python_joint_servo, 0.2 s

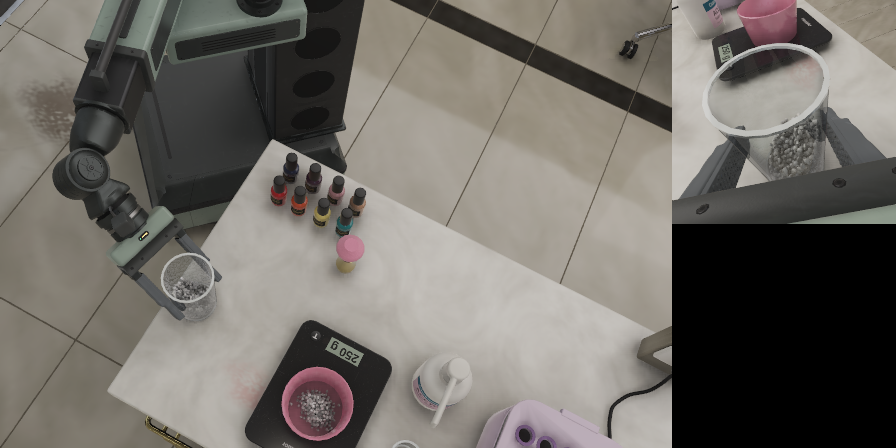R joints -62 71 53 -65 -73, 207 706 861, -45 71 -54, 84 54 0, 74. Torso joints 500. Camera 178 1053 1926, -20 -35 -92, -95 30 9
arm.servo_j([-1.091, 0.071, 0.930, -1.136, -1.267])
arm.gripper.move(0.074)
torso.move(0.500)

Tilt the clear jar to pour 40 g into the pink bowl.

arm.servo_j([-1.091, 0.071, 0.931, -1.136, -1.267])
arm.gripper.move(0.110)
